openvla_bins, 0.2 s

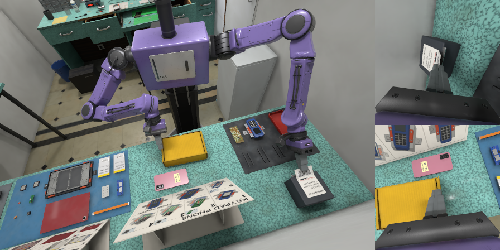R -127 98 801, 17 89 43, -98 20 -2, 0. L 478 175 704, 23 97 8, -6 -7 100, 1. Base. Camera 821, -10 -56 -82

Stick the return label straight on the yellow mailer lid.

128 128 128 128 128 128 0 128 127 128 128 128 128 0 128 128 128
